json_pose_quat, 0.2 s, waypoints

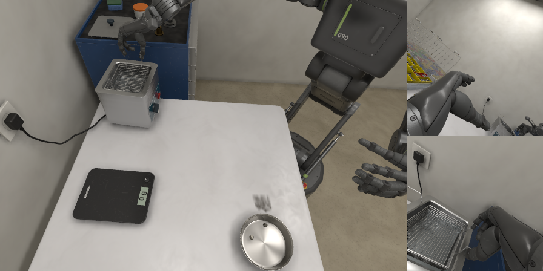R 618 -571 995, 21 -10 -97, 62 -76 22, 33, tips 13 3 124, 20 63 125, 6 38 105, -12 58 121, -28 90 109. L 529 212 1106, 22 -98 2, -93 -22 -31, 96, tips 15 12 123, 21 -106 124, 4 -106 125, -13 -107 122, -28 -104 102. Camera 974 141 1503, -45 -40 -80, -71 70 5
{"right": {"position": [0.618, -0.571, 0.995], "rotation": [0.085, 0.934, 0.338, 0.084], "gripper": 0.033, "thumb": [0.013, 0.003, 0.124], "index": [0.020, 0.063, 0.125], "middle": [0.006, 0.038, 0.105], "ring": [-0.012, 0.058, 0.121], "little": [-0.028, 0.090, 0.109]}, "left": {"position": [0.529, 0.212, 1.106], "rotation": [0.352, 0.471, -0.517, 0.622], "gripper": 0.096, "thumb": [0.015, 0.012, 0.123], "index": [0.021, -0.106, 0.124], "middle": [0.004, -0.106, 0.125], "ring": [-0.013, -0.107, 0.122], "little": [-0.028, -0.104, 0.102]}}

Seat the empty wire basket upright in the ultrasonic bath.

{"right": {"position": [0.618, -0.571, 0.986], "rotation": [0.084, 0.934, 0.338, 0.086], "gripper": 0.018, "thumb": [0.012, 0.013, 0.124], "index": [0.020, 0.050, 0.121], "middle": [0.005, 0.044, 0.110], "ring": [-0.011, 0.049, 0.117], "little": [-0.028, 0.089, 0.109]}, "left": {"position": [0.529, 0.212, 1.107], "rotation": [0.352, 0.470, -0.517, 0.622]}}
